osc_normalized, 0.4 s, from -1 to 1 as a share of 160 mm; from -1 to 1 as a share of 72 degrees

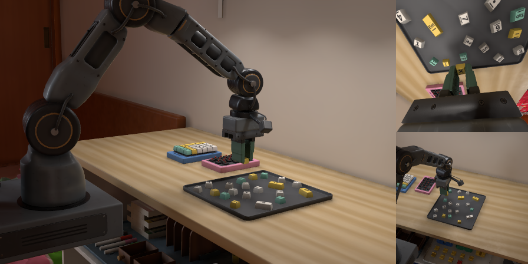R 515 -102 75, 0 0 -100, -100 -5 0, 17. Base. Camera -307 -1103 407, 55 81 -21, 83 -56 2

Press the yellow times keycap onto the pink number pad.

[0.286, 0.418, 0.004, -0.005, 0.000, 0.581, 0.71, 0.000, 0.000, 0.000]
